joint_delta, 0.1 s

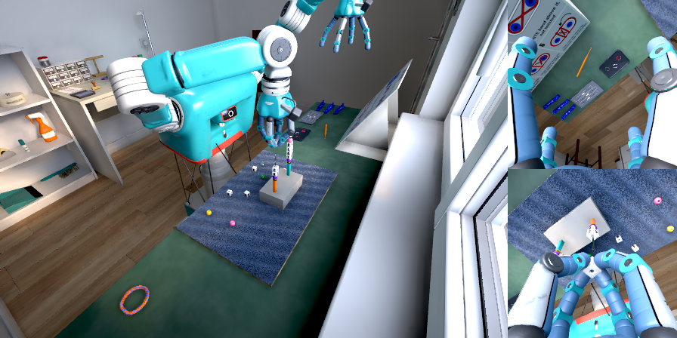R joints 130 65 -93 84 -58 99 34, 509 -248 215, 0 1 -100, -98 -20 0, 9, tips 0 -12 123, 12 0 123, 0 11 123, -11 0 123. L joints 149 35 -117 35 -37 116 -62, 521 162 369, 0 0 -100, 0 -100 0, 126, tips 0 73 123, 73 0 123, 0 -73 123, -73 0 123. Torso joints 202. Base. Camera 767 -691 514, -48 64 -60, 82 57 -5

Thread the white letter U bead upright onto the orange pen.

R485505498513491484498491t500507496i489500494m500489494r511500494 L500501500501500500500500
